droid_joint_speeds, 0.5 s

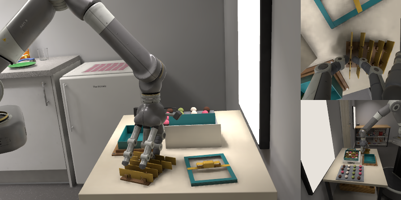R joints -12 42 -38 108 17 51 86, 541 -173 38, -6 -4 -100, -79 -61 7, 7, tips 0 -17 176, 30 125 157, 0 14 178, -30 125 157. Torso joints 684. Base. Camera 167 -1112 515, 36 89 -28, 91 -40 -9

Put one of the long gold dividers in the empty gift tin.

[0.00, 0.00, 0.00, 0.00, 0.00, 0.00, 0.00, 1.00, 0.000, 0.012, 0.001, 0.000, 0.000, 0.000, 0.000, -0.015, 0.000, 0.000, 0.000, 0.000, 0.000, 0.000, 0.000, 0.000]
